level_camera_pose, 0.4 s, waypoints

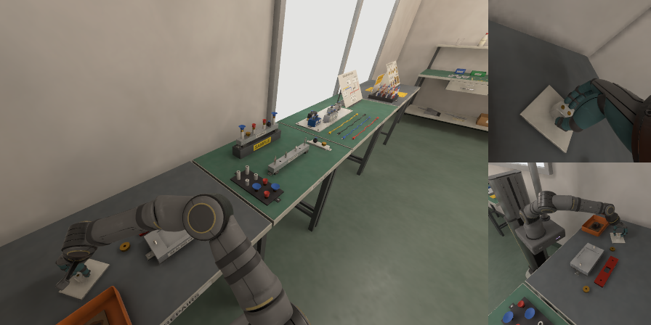R -481 592 277, 0 100 0, -97 0 23, 29, tips 13 18 104, 18 60 105, 3 59 106. Base. Camera 626, 0 58 82, 100 0 0
R380648319500600500403500523029t500500500i500500500m500500500 B500500500

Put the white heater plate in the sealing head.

R380650319500600500403500523014t500506500i500490500m500490500
